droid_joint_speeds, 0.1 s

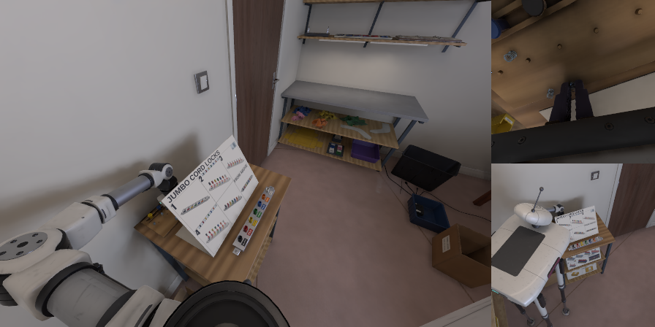R joints -62 92 109 92 80 75 -64, 727 151 30, -12 -9 -99, 61 -79 0, 8. Torso joints 682. Base. Camera 251 -21 680, 72 -19 -66, -25 -97 0

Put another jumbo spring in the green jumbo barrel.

[-0.06, 0.22, -0.21, 0.09, -0.20, 0.19, -0.01, 1.00, 0.000, 0.000, 0.000, 0.00]
